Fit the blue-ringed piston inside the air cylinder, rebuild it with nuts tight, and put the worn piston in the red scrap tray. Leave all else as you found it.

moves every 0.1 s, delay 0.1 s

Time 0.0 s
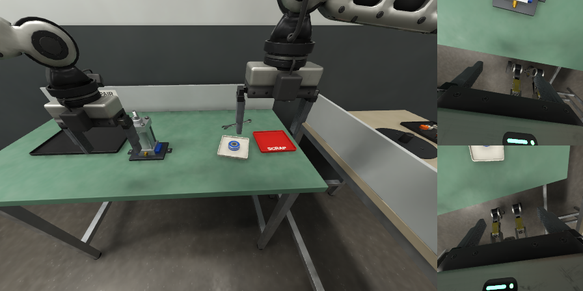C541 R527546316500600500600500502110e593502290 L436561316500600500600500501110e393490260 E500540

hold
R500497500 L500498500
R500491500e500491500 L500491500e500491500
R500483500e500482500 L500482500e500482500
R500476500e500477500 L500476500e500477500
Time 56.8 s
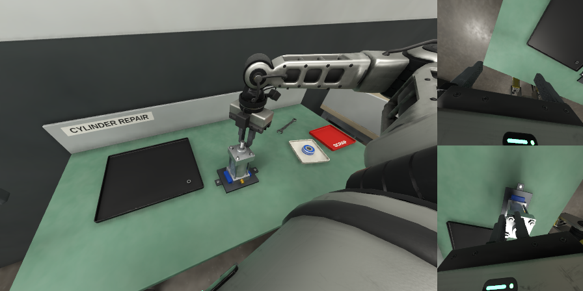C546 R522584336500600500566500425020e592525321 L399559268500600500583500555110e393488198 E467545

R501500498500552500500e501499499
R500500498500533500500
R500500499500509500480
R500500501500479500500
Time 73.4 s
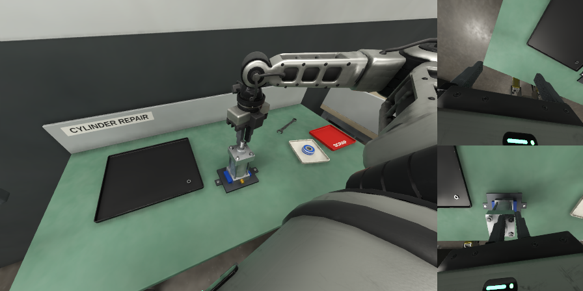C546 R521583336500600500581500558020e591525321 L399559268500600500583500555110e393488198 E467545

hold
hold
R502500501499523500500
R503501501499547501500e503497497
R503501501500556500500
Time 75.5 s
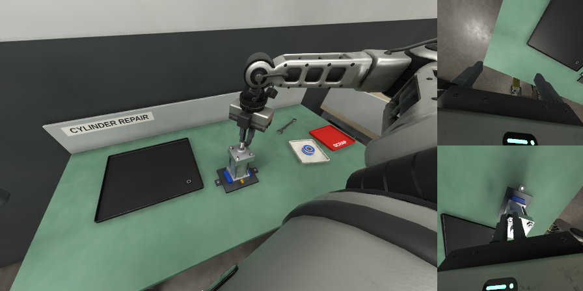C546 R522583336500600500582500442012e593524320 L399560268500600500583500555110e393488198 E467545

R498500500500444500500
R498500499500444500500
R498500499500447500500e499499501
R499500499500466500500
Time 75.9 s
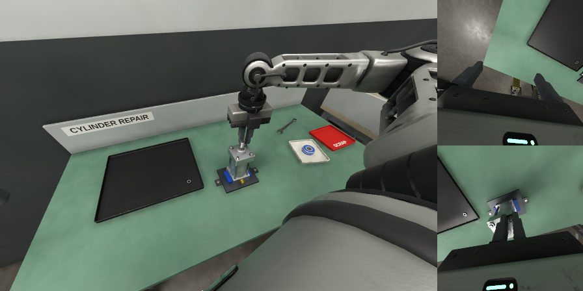C546 R521583336500600500595500532012e592525321 L399560268500600500583500555110e393488198 E467545

R500500499500491500510
R501500500500521500508
R502500501500545500500
R502500501500555500500e503498498
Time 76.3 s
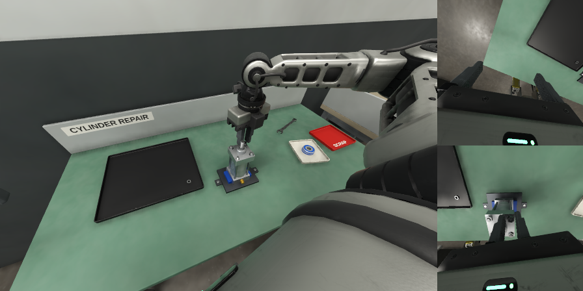C546 R521583336500600500588500548020e592525321 L399559268500600500583500555110e393488198 E467545

R503500500500556500500
R502499500500556500500
R502500499500557500500
R502500499500557500500
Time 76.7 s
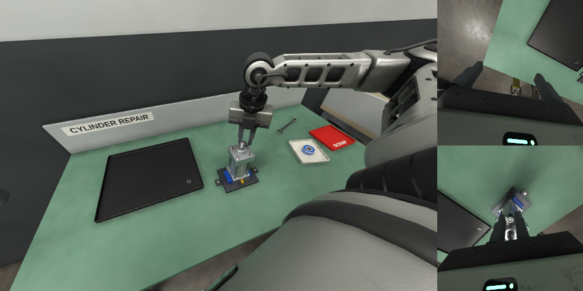C546 R522583336500600500595500468020e593525320 L399559268500600500583500555110e393488198 E467545

R502500498500556500500
R501500498500556500500e501497499
R501500498500553500500
R500500499500533500500
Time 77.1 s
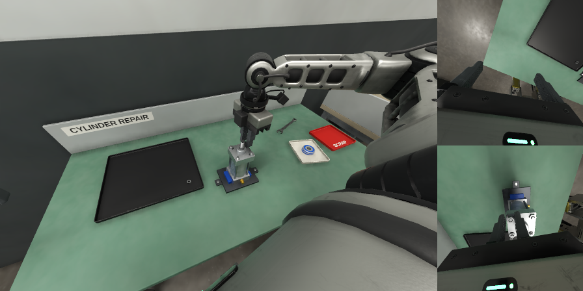C546 R523583335500600501539500408020e593525320 L399559268500600500583500555110e393488198 E467545

R500500499500508500480
R500500501500479500500
R499500502500456500500
R499500502500446500500
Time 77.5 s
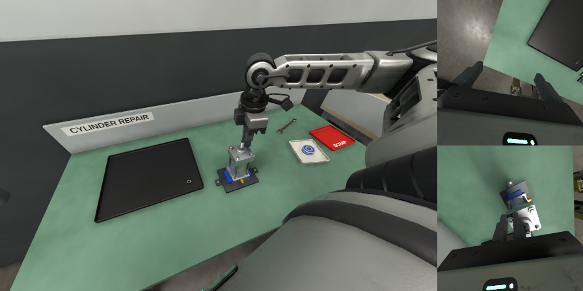C546 R523583335500600501524501403012e593525320 L399560268500600500583500555110e393488198 E467545

R498500502500444500500e499499501
R498500501500443500500
R498500501500443500500
R498500500500443500500
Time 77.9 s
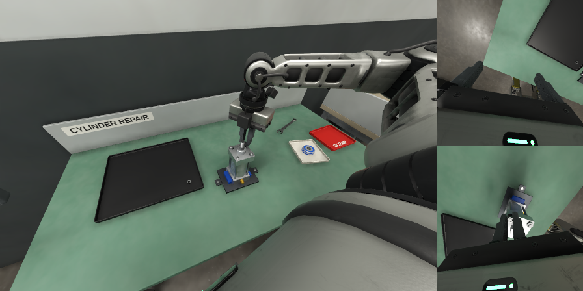C546 R522583336500600501587500452012e593525320 L399560268500600500583500555110e393488198 E467545

R498500500500444500500e498497501
R498500499500444500500
R498500499500447500500
R499500499500466500500
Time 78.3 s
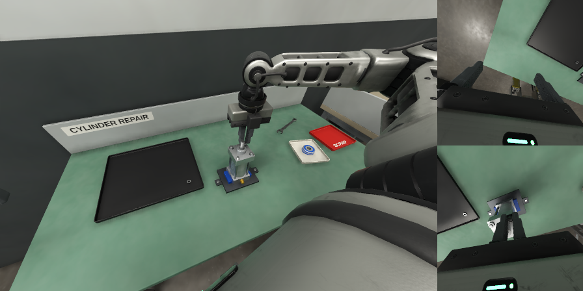C546 R521583336500600500595500532012e592524321 L399559268500600500583500555110e393488198 E467545

R500500500500492500510
R501500500500522500508
R502500501500544500500
R502500501499554500500e503497498
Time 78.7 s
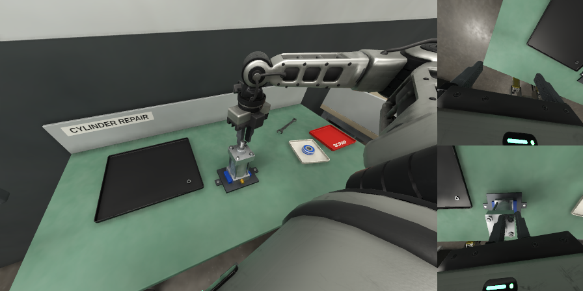C546 R521583336500600500584500554022e592525321 L399559268500600500583500555110e393488198 E467545

R503500500499556500500
R502500500500557500500
R502500499500557500500
R502500499500556500500
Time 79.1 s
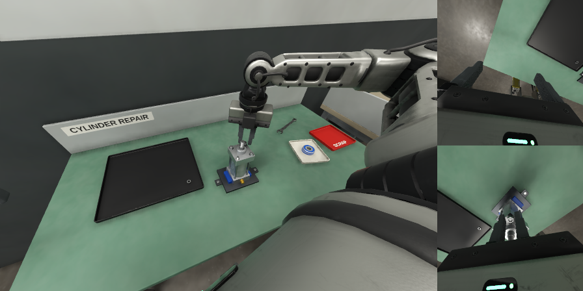C546 R522583336500600500595500468020e593524320 L399559268500600500583500555110e393488198 E467545

R502500498500556500500
R501500498500557500500e501499499
R501500498500553500480
R500500498500533500500
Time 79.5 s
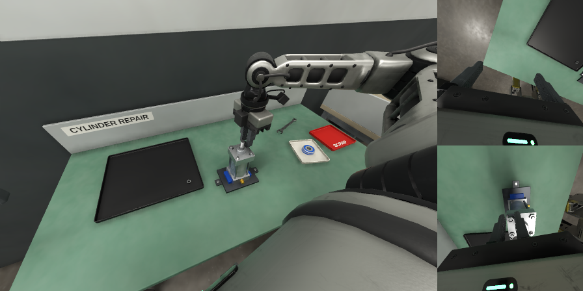C546 R523583336500600500539500408020e593525320 L399559268500600500583500555110e393488198 E467545

R500500499500512500500
hold
hold
hold
R500500501500477500500
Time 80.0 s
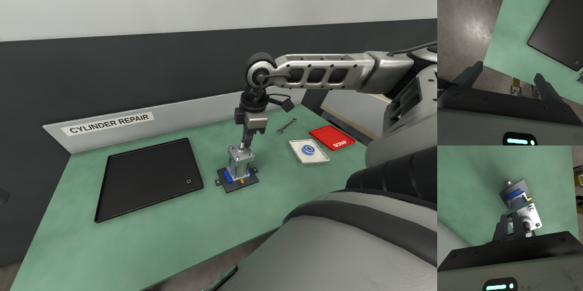C546 R523583335500600501510501401012e594525320 L399559268500600500583500555110e393488198 E467545

R499500502500453500500
R499500502500444500500e498498501
R499500502500444500500
R498500501500444500500
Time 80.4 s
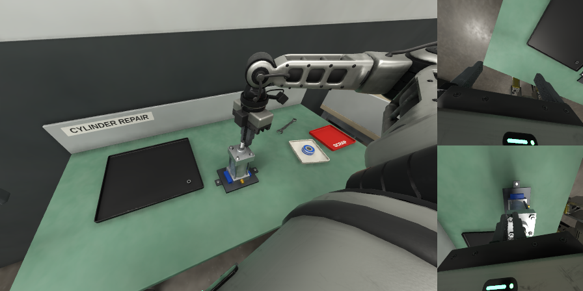C546 R523583336499600500560501420012e593525320 L399559268500600500583500555110e393488198 E467545

R498500501500443500500
R498500500500443500500e496497502
R498500500501444500500
R498500499500444500500
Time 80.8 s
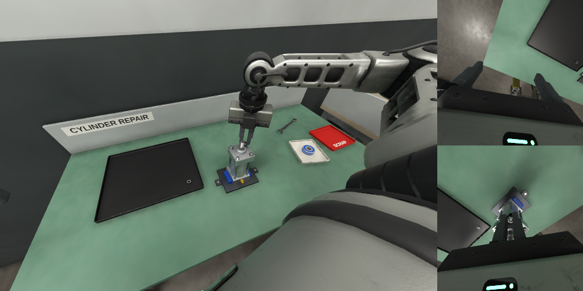C546 R522583336500600500600500492012e592524321 L399560268500600500583500555110e393488198 E467545

R498500499500447500500
R499500499500467500500
R500500500500491500510
R501500500500521500508
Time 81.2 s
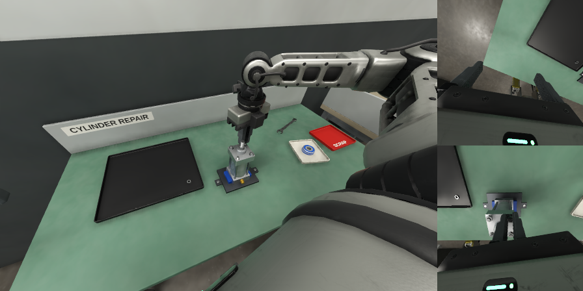C546 R521583336500600500582501557012e592525321 L399559268500600500583500555110e393488198 E467545

R502500501500544500500
R502500501500555500500e502496498
R503500500500557500500
R502499500500556500500
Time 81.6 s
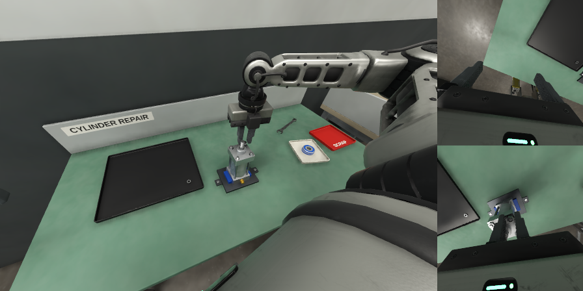C546 R521583336500600500600500509020e592524321 L399559268500600500583500555110e393488198 E467545

R502500499500556500500
R502500499500557500500
R502500498500557500500
R501500498500556500500
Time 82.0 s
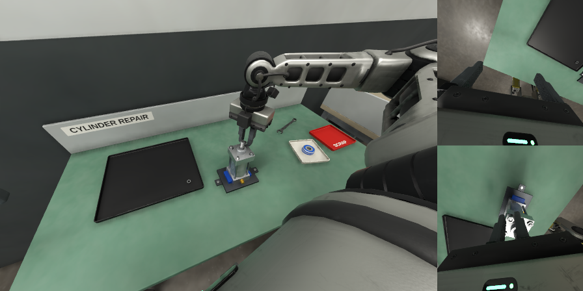C546 R522582336500600500573501432020e593525320 L399559268500600500583500555110e393488198 E467545

R501500498500552500500e501497499
R501500499500533500500
R500500500500509500480
R499500501500479500500
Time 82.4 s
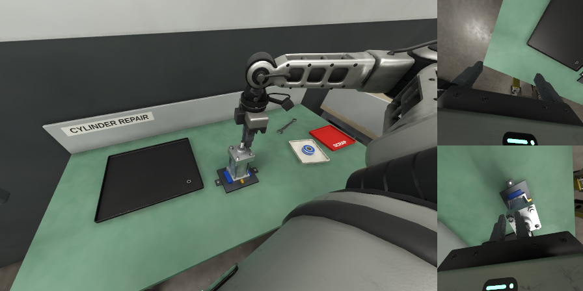C546 R523583335500600501515501401020e594524320 L399559268500600500583500555110e393488198 E467545

R499500502500456500500
R498500502500445500500
R498500502500443500500
R498500501500443500500
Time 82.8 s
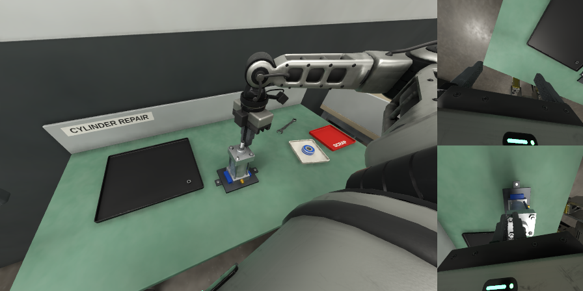C546 R523583336500600500551500414012e593525320 L399560268500600500583500555110e393488198 E467545

R498500501500444500500e498497501
R498500500500444500500
R498500500500444500500
R498500499500443500500
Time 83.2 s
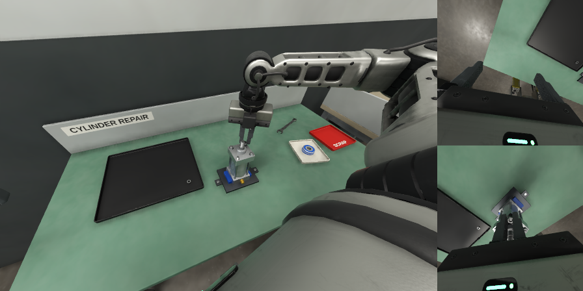C546 R522582336500600500600500491012e592524321 L399559268500600500583500555110e393488198 E467545

R498500499500447500500
R499500499500467500500
R500500499500492500510
R501500500500521500508e501496499
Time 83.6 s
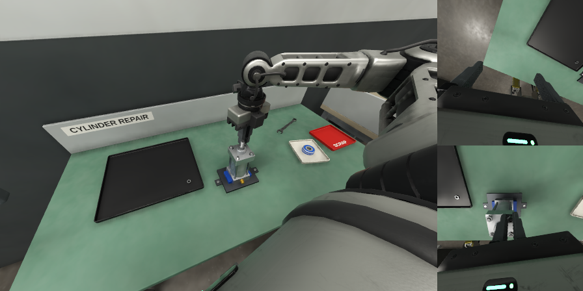C546 R521582336500600500582500557012e592525321 L399559268500600500583500555110e393488198 E467545

R502500500499544500500
R502499501500555500500
R503500501500556500500
R503500500500556500500
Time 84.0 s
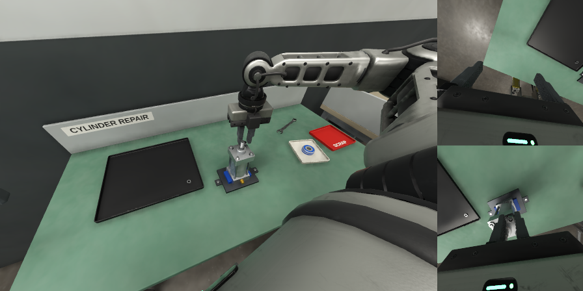C546 R521583336500600500600500509020e592524321 L399559268500600500583500555110e393488198 E467545

R502500499500557500500
R502500498500557500500e502498498
R502500498500556500500
R501500498500556500500
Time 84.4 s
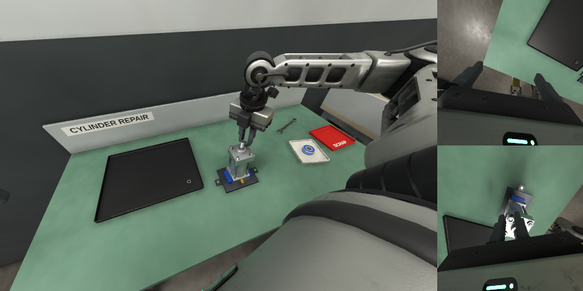C546 R523582336500600500573500432020e593525320 L399559268500600500583500555110e393488198 E467545

R501500498500553500500
R500500499500533500500
R500500500500508500480
R500500501500479500500
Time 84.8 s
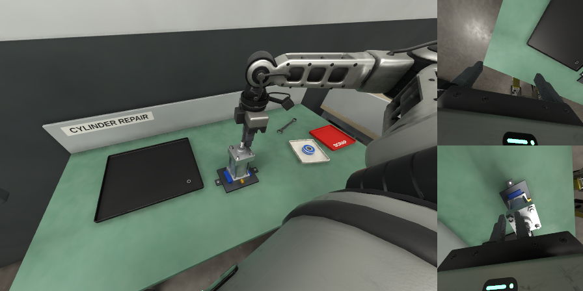C546 R523582335500600501512501401020e593525320 L399559268500600500583500555110e393488198 E467545

R499499502500456500500e501498500
R499499502500445500500
R498499502500444500500
R498499501500444500500
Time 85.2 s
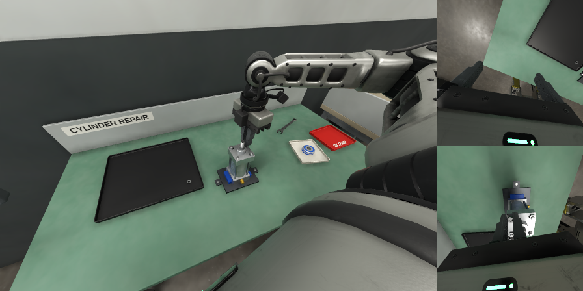C546 R523582336500600500560500420012e593525320 L399559268500600500583500555110e393488198 E467545

R498498501500443500500e498496501
R498499501500443500500
R498499500500444500500
R498500499500444500500
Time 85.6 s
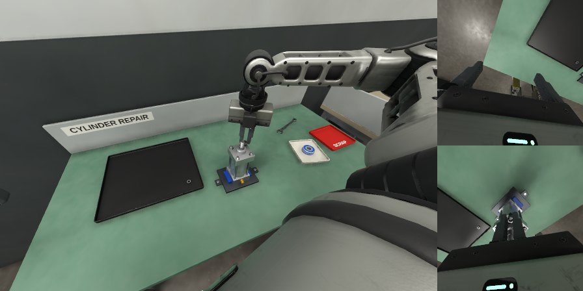C546 R522582336500600500598500481012e592524321 L399559268500600500583500555110e393488198 E467545

R498500499500447500500
R499500499500466500500
hold
R500500500
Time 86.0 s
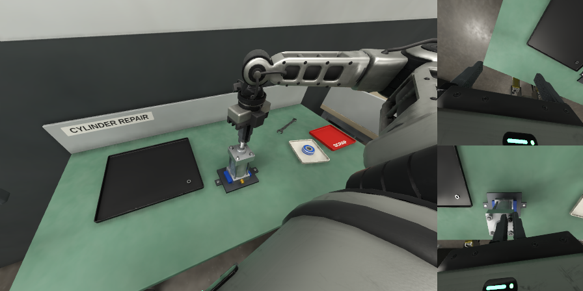C546 R521582336500600500582500558012e592525321 L399559268500600500583500555110e393488198 E467545

hold
R500498500
R500486500
R498475500500501500500
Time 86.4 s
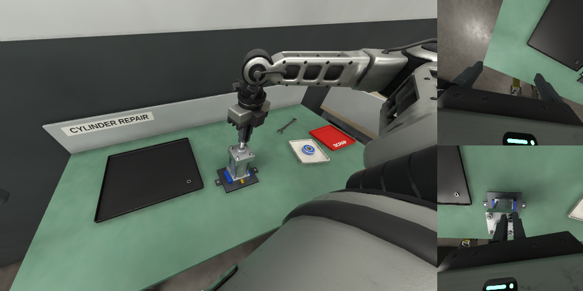C546 R521581336500600500581500559012e592525321 L399559268500600500583500555110e393488198 E467545

R490477499500506500500e491488505
R481487498500512500500
R469501497500518500500
R460514496500524500500
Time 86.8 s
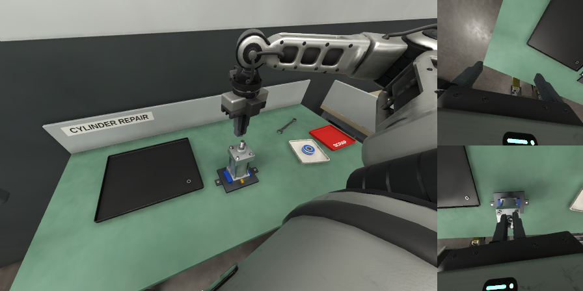C546 R515573335500600500588500548012e588520323 L399559268500600500583500555110e393488198 E467545

R456524496500528500500
R457530496500530501500
R457535496500534501500e455503516
R456539496500538501500e452507514
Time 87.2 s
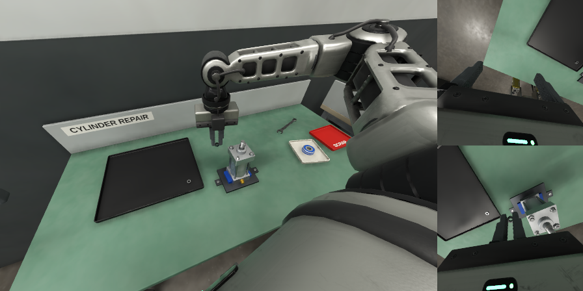C546 R499582334500600500599500514012e571519332 L399559268500600500583500555110e393488198 E467545

R455541496500539501500e449512511
R456543496500537501500
R462539497501533500500
R471535497501527500500
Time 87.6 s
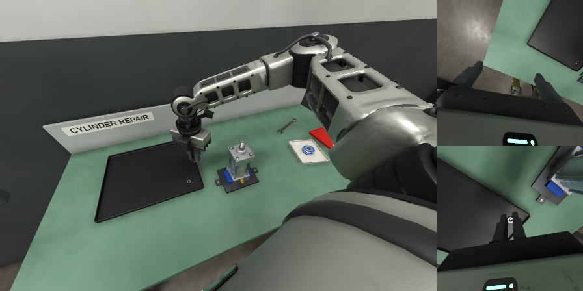C546 R480600331500600500592500460012e549524336 L399560268500600500583500555110e393488198 E467545

R481531498500516501500
R491529500500507501500
R497524501
R499518500
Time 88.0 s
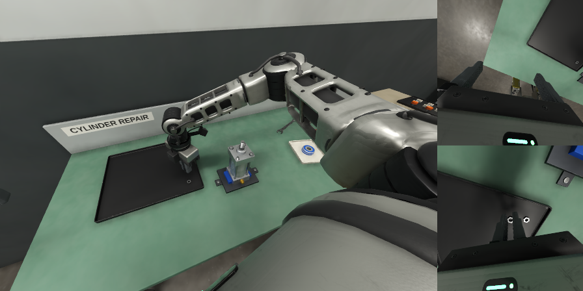C546 R471615330500600500578500437012e538532336 L399560268500600500583500555110e393488198 E467545

R500509500
R500503500500500500514
R501500500
hold
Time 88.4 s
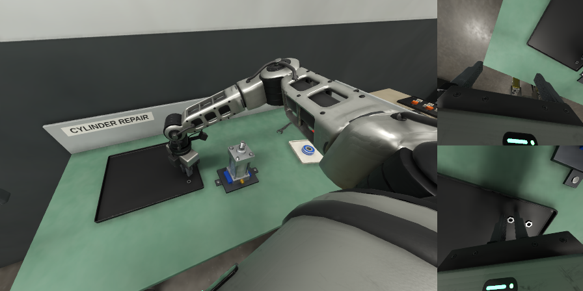C546 R471619330500600500578500437026e537534336 L399560268500600500583500555110e393488198 E467545

hold
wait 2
R500487500
R500475500
R502468500500501501500
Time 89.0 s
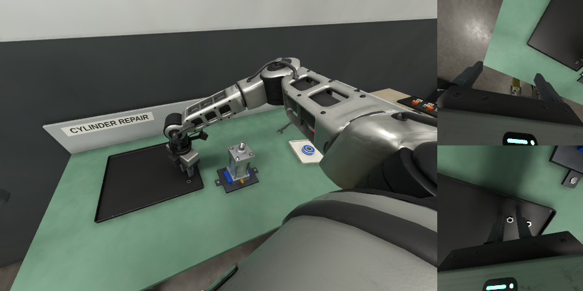C546 R471617330500600500578500437026e537533336 L399560268500600500583500555110e393488198 E467545

R506468500500504500494
R512471501500517500500e515481500
R518475500500530500500
R522478500500536500500
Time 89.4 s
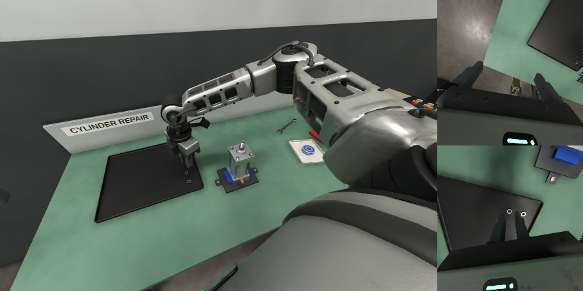C546 R473603331499600500570501429020e542526336 L399560268500600500583500555110e393488198 E467545

R523479501500537500500
R524479501499538499500
R524479501499538499500
R524479500500537500500
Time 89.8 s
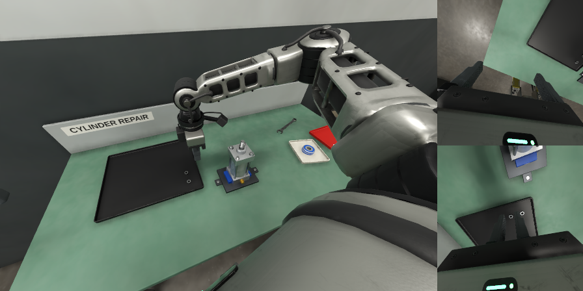C546 R483593331500600500523500403020e554521336 L399559268500600500583500555110e393488198 E467545

R524479500500537500500e526488493
R525479500500537500500
R525479501500537499500
R524479501500537499500
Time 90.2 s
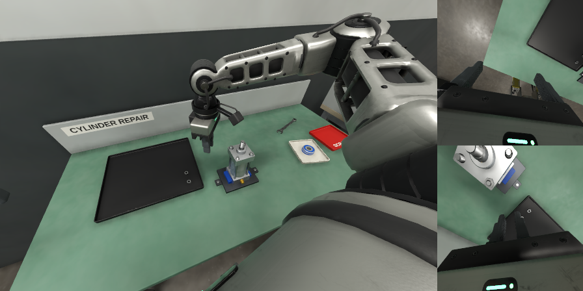C546 R494584331499600501468500405020e565517333 L399559268500600500583500555110e393488198 E467545

R523479501500537500500
R523481500499537500500
R522484500499536500500
R518494501500529499500e517500492
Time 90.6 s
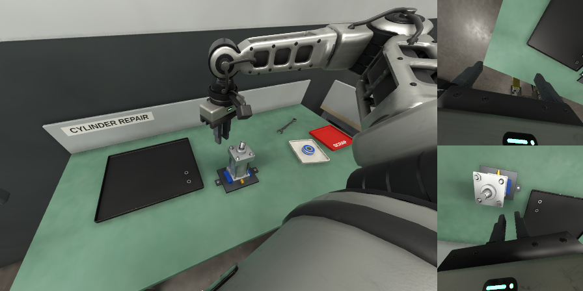C546 R504575332500600500423500436020e576515329 L399559268500600500583500555110e393488198 E467545

R513505501500519499500e512500494
R507517500500510500500
R502523500
R501522500
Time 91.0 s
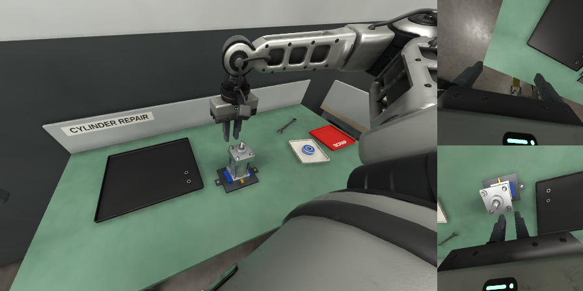C546 R510576332500600500407500464020e582516326 L399559268500600500583500555110e393488198 E467545

R500516500
R500509500
R500503500500500500480
hold
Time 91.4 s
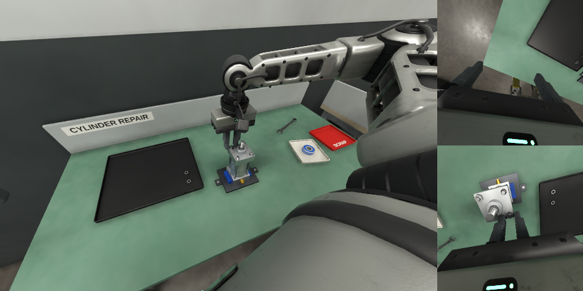C546 R510584332500600500407500464020e582519327 L399559268500600500583500555110e393488198 E467545

hold
hold
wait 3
R499499500500479500500
R498499500500459500500
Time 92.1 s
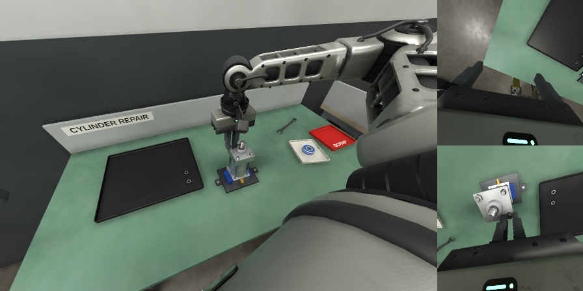C546 R510584332500600500407500464012e582519327 L399559268500600500583500555110e393488198 E467545

R498499499500451500500
R498499499500451500500e499499501
R499499499500450500500
R499499499500450500500
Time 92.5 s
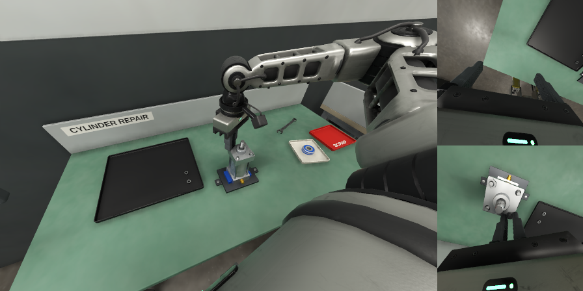C546 R510584331500600500441500419012e581519327 L399559268500600500583500555110e393488198 E467545

R499499498500451500500e500499500
R500499498500451501500
R500499498500451501500
R500499498500454500500
